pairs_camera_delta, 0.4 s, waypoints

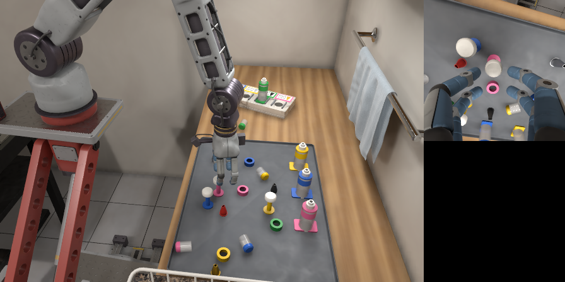R 37 93 966, 1 80 60, -12 -60 79, 41, tips 19 -29 146, 18 29 147, -18 28 146, -18 -29 147. Base. Camera 739, -1 -80 -60

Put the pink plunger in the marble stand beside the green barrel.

position x=+0 y=+15 z=+11 rotation rx=+0.0 ry=+0.1 rz=+0.0 grip=-1 index index_x=+0 index_y=+0 index_z=+0 middle middle_x=+0 middle_y=-1 middle_z=+0 ring ring_x=+0 ring_y=+0 ring_z=+0 | base forward=+0 left=+0 turn_left=+0.0
